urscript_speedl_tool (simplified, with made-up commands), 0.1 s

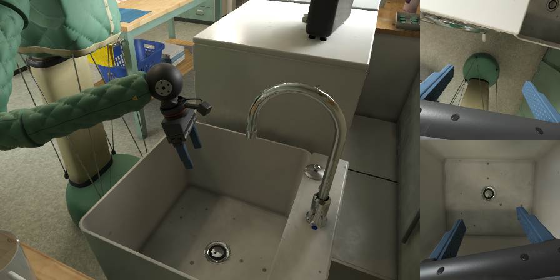R -47 532 664, 29 95 -10, -20 -4 -98, 82. L -100 223 1151, 0 100 0, -42 0 -91, 110. Camera 1507, 0 59 81, 100 0 0

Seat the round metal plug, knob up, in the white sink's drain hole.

right: speedl(in_tool([0.188, -0.129, 0.073, 0.00, -0.09, -0.05]), a=5)
right: rq_move(74)
left: speedl(in_tool([0.000, 0.001, 0.000, 0.00, 0.00, 0.00]), a=5)
left: rq_move(0)
